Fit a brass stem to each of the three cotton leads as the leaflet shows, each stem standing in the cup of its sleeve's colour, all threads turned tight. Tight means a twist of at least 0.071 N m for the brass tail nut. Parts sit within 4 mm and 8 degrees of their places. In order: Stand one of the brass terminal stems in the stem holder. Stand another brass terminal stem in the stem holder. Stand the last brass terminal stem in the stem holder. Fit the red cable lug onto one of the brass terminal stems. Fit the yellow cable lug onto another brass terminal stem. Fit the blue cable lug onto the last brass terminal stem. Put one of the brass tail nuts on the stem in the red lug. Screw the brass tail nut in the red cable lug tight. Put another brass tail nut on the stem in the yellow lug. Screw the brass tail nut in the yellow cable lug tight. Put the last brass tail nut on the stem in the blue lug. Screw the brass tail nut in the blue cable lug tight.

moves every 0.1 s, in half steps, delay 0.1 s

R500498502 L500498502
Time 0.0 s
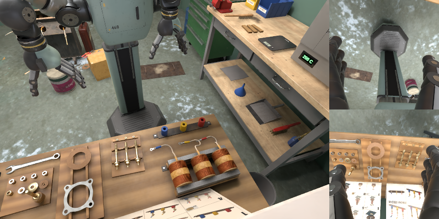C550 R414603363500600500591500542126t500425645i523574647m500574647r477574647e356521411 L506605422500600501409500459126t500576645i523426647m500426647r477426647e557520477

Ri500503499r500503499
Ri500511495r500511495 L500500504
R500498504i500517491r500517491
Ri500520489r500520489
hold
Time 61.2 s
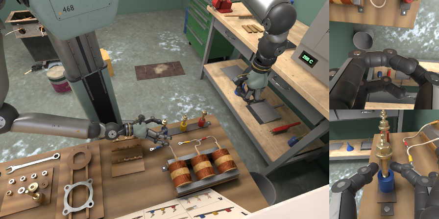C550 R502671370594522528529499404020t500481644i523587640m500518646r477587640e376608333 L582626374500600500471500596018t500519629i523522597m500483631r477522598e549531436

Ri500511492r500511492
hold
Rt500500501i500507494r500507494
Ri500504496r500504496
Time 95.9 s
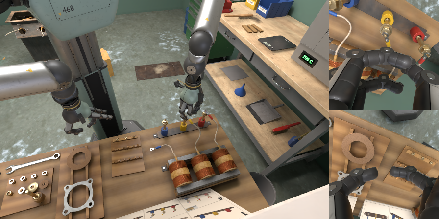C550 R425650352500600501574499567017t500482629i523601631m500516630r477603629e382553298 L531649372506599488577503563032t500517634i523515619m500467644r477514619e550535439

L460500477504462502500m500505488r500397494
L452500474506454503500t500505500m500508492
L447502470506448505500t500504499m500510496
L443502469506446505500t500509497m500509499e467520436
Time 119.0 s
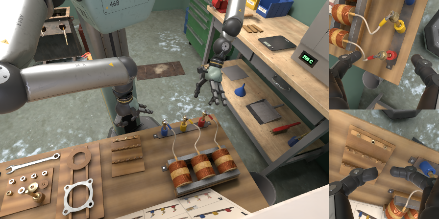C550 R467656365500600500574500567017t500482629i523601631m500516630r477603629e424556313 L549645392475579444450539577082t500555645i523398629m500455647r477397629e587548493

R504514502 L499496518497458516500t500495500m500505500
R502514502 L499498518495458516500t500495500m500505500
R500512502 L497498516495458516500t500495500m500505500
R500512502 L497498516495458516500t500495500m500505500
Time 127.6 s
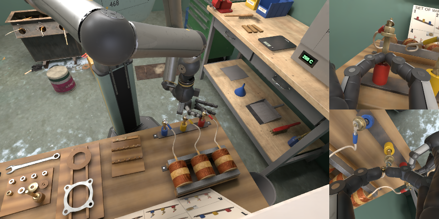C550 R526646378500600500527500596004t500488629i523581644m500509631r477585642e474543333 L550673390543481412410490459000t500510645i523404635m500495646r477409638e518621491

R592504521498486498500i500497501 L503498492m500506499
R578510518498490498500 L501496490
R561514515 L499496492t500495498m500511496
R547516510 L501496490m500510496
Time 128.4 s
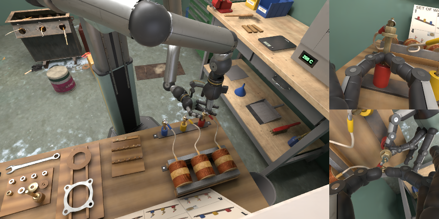C550 R553651385500600500518500598004t500488629i523578645m500509631r477585642e492547357 L551673389543481412410490458000t500508644i523404635m500495647r477409638e519621490

Lt500491497i500501501m500517492
Lt500491497i500504503m500519491
Lt500490496i500503502m500520490r500503502
Lm500522489r500505503
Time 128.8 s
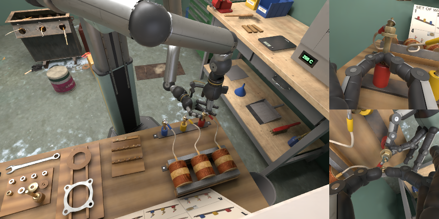C550 R553651385501600500518500598004t500488629i523578645m500509631r477585642e492547357 L551673389543481412410490458000t500507644i523407637m500495647r477411639e519621490

R496500496 Lt500489495i500502501m500523488r500505503
R496500494 Lt500488495i500504503m500524487
Lt500487494i500506504m500525486r500504502
R498498498
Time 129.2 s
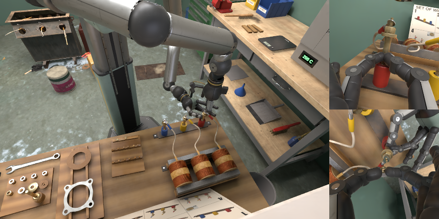C550 R553651384501600500518500598004t500488629i523578645m500509631r477586642e492547357 L551673389543481412410490458000t500507644i523410639m500495647r477416642e519621490

Li500501501m500526486r500504502
R498498500500496500500 Li500501500r500504502
R498500500502476500500 L501496486i500501500
R498502500502454500500 L499496486i500501500
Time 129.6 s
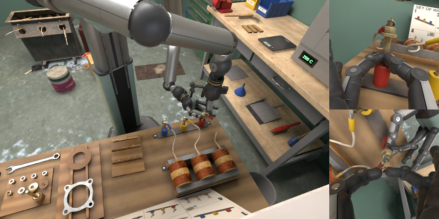C550 R553651384501600500515500599004t500488629i523578645m500509631r477586642e492547357 L551673389543481412410490458000t500507644i523413641m500495647r477420644e519621490

R498504498502438500500e509482507 Li500503502r500502500
R498504500502430500500 Li500505502
R498502500504424500500 Lr500501500
R498502502504422502500e503500508 Li500502501
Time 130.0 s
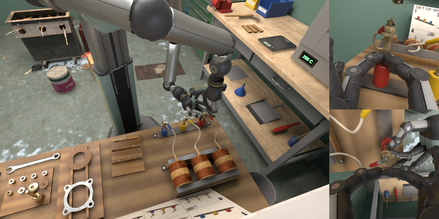C550 R553652385501600502467499594004t500488629i523578645m500509631r477586642e493543358 L551673389543481412410490458000t500507644i523418643m500495648r477423645e519621490

R498504502502426502500e501514508 Li500504501
R498506500502430500500e500518504
R498504500502438500500
R498502498502446500500
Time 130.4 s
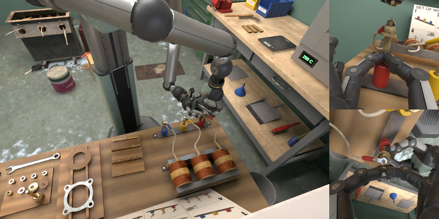C550 R553653385499600504422497563004t500488629i523578645m500509631r477586642e493545358 L551673389543481412410490458000t500507644i523422645m500495648r477423645e519621490

R500500500502454500500e503504508
R498500500502464500500
R496502500502478500500e500510502
hold
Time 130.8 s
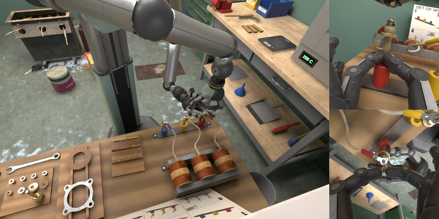C550 R553654386498600505407496535004t500488629i523578645m500509631r477586642e493545360 L551673389543481412410490458000t500507644i523423645m500495648r477423645e519621490

R498498498
R498498498
hold
R496504498
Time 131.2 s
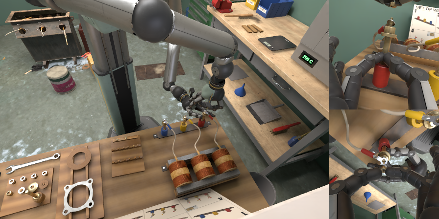C550 R553654386498600505406496534004t500488629i523578645m500509631r477586642e493545359 L551673389543481412410490458000t500507644i523423645m500495648r477423645e519621490

R496508498
R496510498
R498510498
R498510498
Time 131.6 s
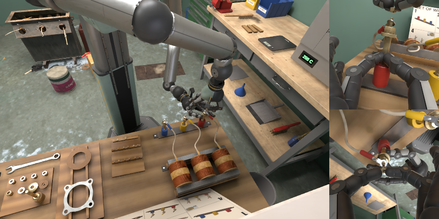C550 R553656385498600505406496534004t500488629i523578645m500509631r477586642e493547360 L551673389543481412410490458000t500507644i523423645m500495648r477423645e519621490

R496508500
R496508500
R498506498
R498506498
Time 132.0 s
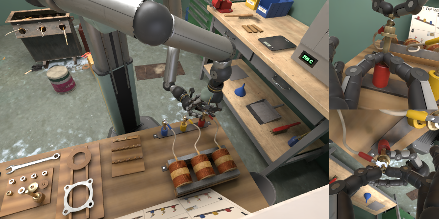C550 R553658386498600505406496534004t500488629i523578645m500509631r477586642e493548360 L551673389543481412410490458000t500507644i523423645m500495648r477423645e519621490

R498506498
R498504500
R498504500 Lt500488494m500525486
Li500499500r500499500
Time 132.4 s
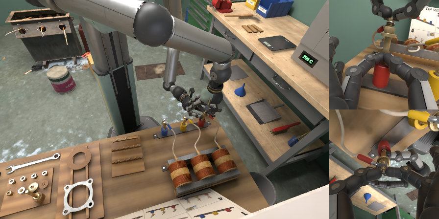C550 R553659386498600505406496534004t500488629i523578645m500509631r477586642e494549361 L551673389543481412410490458000t500506644i523423645m500495648r477423645e519621490

Lt500492497i500497499m500519491r500498499
Lt500497499i500494498m500513495r500494497
Li500491496r500491495
Li500490495r500490495
R498502500500508500500 Li500492495r500491495
